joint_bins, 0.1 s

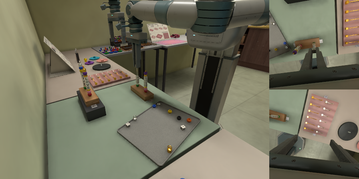R joints -19 126 14 121 116 -66 37, 459 -422 254, 0 0 -100, 0 -100 0, 128. L joints 88 -3 -84 90 -93 96 -96, 520 -153 164, 0 0 -100, -14 -99 0, 14. Torso joints 690. Base. Camera 970 408 400, -53 -70 -47, -78 62 -4

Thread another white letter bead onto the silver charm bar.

128 128 128 128 128 128 128 255 125 128 125 128 125 125 128 20 128 128 128 128
